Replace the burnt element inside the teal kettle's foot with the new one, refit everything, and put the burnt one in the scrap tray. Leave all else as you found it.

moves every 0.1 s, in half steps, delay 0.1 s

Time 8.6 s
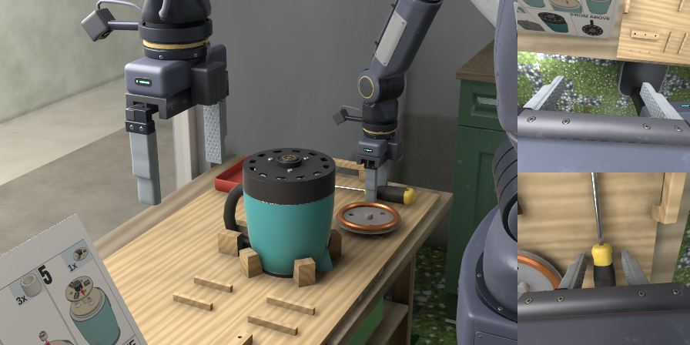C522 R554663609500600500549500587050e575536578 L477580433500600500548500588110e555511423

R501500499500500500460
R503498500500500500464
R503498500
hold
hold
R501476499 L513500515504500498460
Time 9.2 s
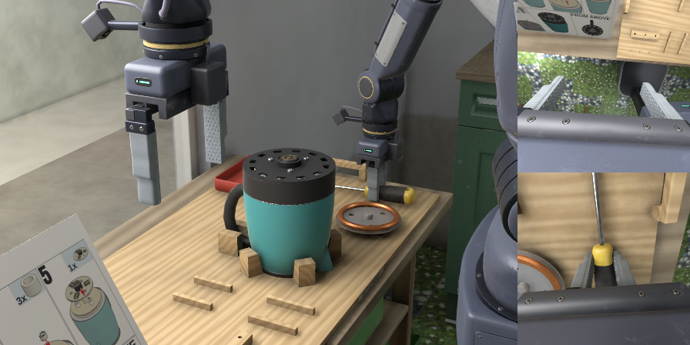C522 R554663609500600500549500587028e575536578 L477580433500600500548500588110e555511423

R501450499500502500500 L524502536507500496460
R501424493497506500500 L539502558511500494460
R502408483493514499500 L549504573514500494500
R502410469489522498500 L555506582515500492460
R501422458484530496500e524464460 L559506589517500491464
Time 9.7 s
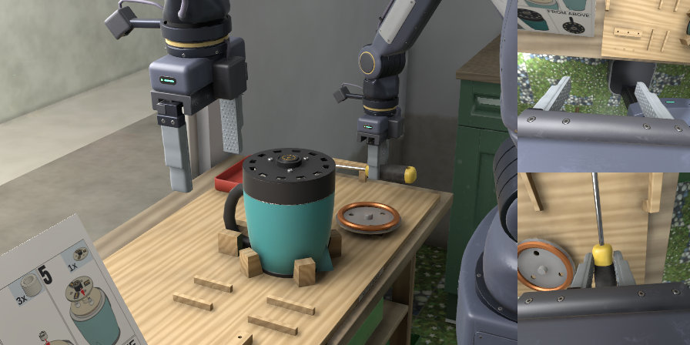C522 R554649607500600497553502585028e581527572 L484581444504600507547492588086e558511423

R500440453481534494500e515476467 L558506590518500490500
R497452453481534494500 L558506590518500490500
R499462455483534495500 L558504590518500490500
R500468453483534495500 L558504590518500490500
R500470453483534495500 L557504589518500492500
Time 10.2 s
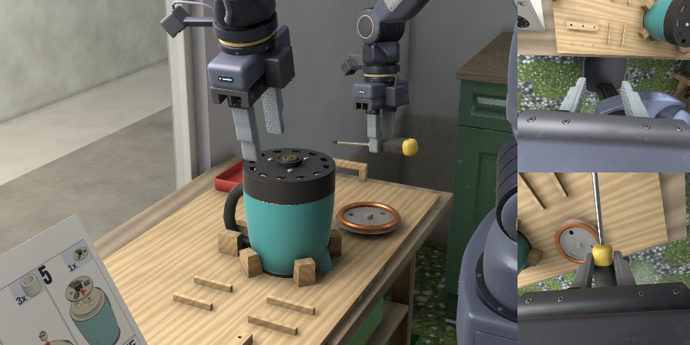C522 R553632594502598480578511561028e588518563 L501583471514596524546472585050e561510422

R497470453481534496500 L560504591520500491500
R497472453481532496500 L559504589518500490500
R497472453483532495500 L558506587517500491500
R497472453483534495500 L557504589517500491500
R499470455481534496500 L557504589518500490500
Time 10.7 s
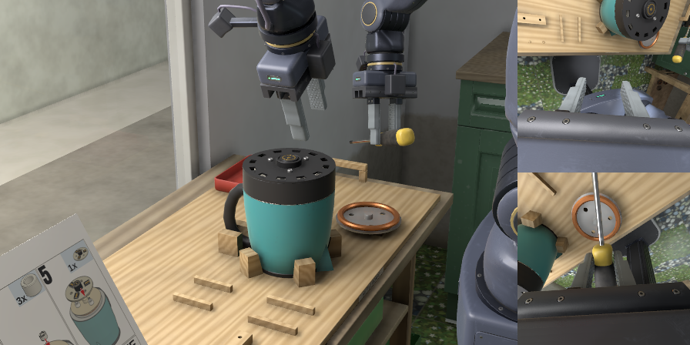C522 R553625582498594466593514535028e592516561 L514584493521590538543457579050e560510423

R499470455481534496500 L557504589520500491500
R497470453483534495500 L558504590520500491500
R496472455483534495500 L557502589520500491500
R496472455481534496500 L557502589517500491500
R497470456481532496500 L554502583517500491500
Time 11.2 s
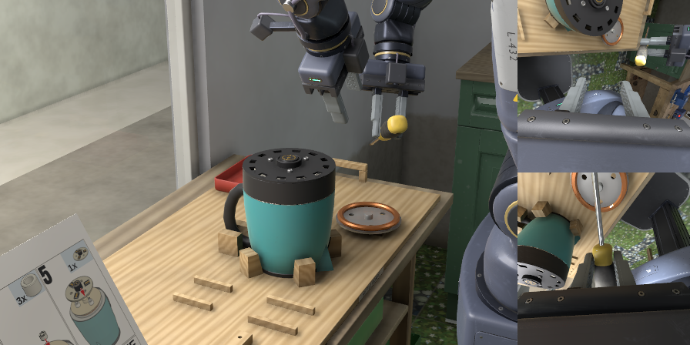C522 R551617569488587452599512497028e600512558 L531586520529580553538439570050e552511428

R496470455483532495500 L551502578517500491500
R496470455483534495500e529488486 L540502562514500494500
R496470455483534495500e534488488 L528502546511500497500
R497470456483532495500 L515500522
R496472461484530496500 L506498505
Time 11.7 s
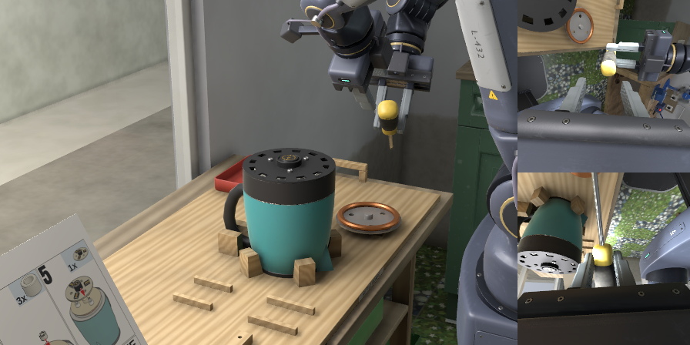C522 R550610558477580445595506468028e608509556 L541587537534572561534430563050e546512434

R498480470487524496500
R499486477490516499500
R500492489494508500500
hold
R501498499 L501500499
